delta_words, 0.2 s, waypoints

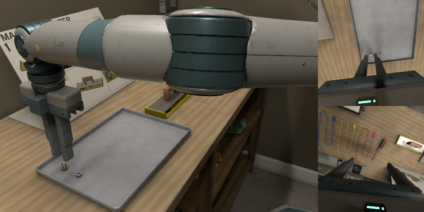R 36 218 1216, 0 100 0, -32 0 -95, 128. L -221 419 553, 0 100 1, 87 0 -50, 24. Camera 473, 0 48 88, 100 0 0

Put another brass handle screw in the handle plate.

R right 0 tipaway 0 L left 1 down 2 tipaway 0
